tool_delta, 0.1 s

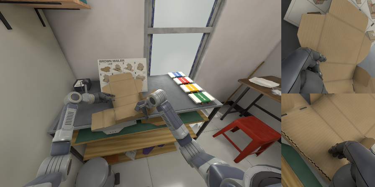R 9 509 423, 1 100 -5, -55 5 83, 96, tips 16 -8 123, 21 105 124, 4 104 125, -13 107 122, -28 104 102. L -192 432 507, 94 32 12, 26 -42 -87, 71, tips 15 12 123, 15 -104 124, 6 -44 74, -10 -40 66, -21 -39 60. Base. Camera 1354, 0 61 79, 100 0 0

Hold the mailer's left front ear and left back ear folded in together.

R499500514506502500500t500500500i500500500m499513499l501500500 L478503498506503499501t500501500i500498499m500500500r500500500l500500500 B500500500
